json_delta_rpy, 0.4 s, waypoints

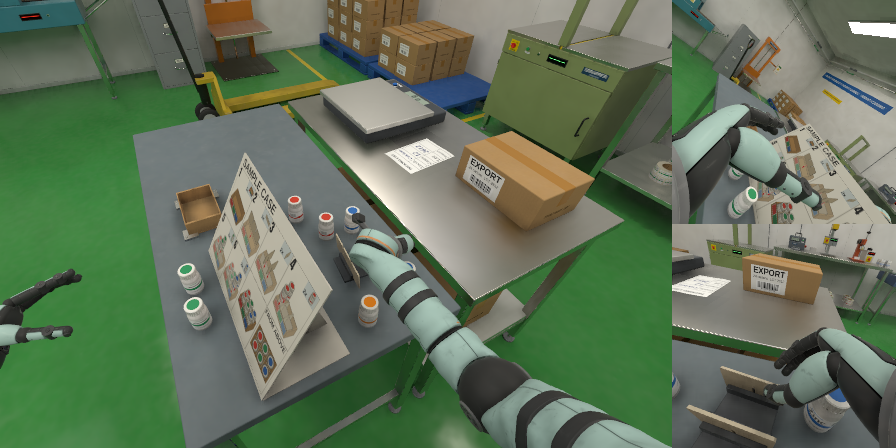R 616 -188 77, 56 10 -82, 18 -98 0, 22, tips 13 22 105, 18 57 106, 4 57 105. L 380 342 279, 37 -93 1, -93 -37 2, 81, tips 13 10 103, 18 -89 104, 3 -89 105. Base. Head -5 42. Camera 100 -6 681, 71 -7 -70, -9 -100 1

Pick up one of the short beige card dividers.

{"right": {"position": {"x": 13.0, "y": 3.5, "z": -22.8}, "rotation": {"roll": 0.1, "pitch": 0.0, "yaw": 0.0}, "grip": 0.12, "thumb": {"thumb_x": 0.1, "thumb_y": 6.3, "thumb_z": 0.0}, "index": {"index_x": 0.0, "index_y": -8.3, "index_z": 0.1}, "middle": {"middle_x": 0.0, "middle_y": -6.5, "middle_z": 0.1}}, "left": {"position": {"x": 0.5, "y": -0.7, "z": -0.1}, "rotation": {"roll": 0.0, "pitch": -0.1, "yaw": 0.0}}, "base": {"forward": 0.1, "left": 0.2, "turn_left": 0.0}, "head": {"pan": -0.1, "tilt": 0.0}}
